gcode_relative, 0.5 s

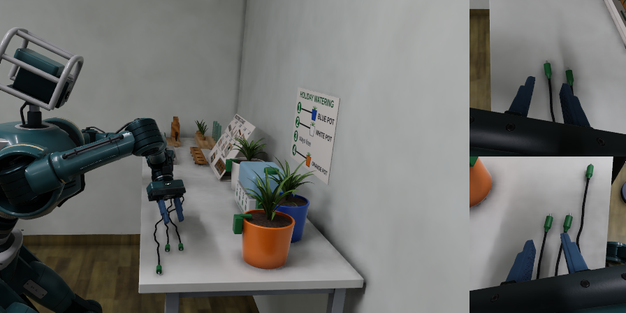R 435 -49 74, 24 -63 -74, -93 -36 0, 38. L 437 527 76, 25 66 -71, 94 -34 1, 38. Base. Camera 318 -1343 584, 22 95 -23, 98 -20 8

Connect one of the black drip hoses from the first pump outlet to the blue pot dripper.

T1 G91 G1 X18.8 Y-47.4 Z-51.4 A0.0 B-0.1 C-3.3 S38.3
T2 G91 G1 X21.3 Y45.3 Z-50.6 A0.3 B-0.3 C-2.6 S37.8
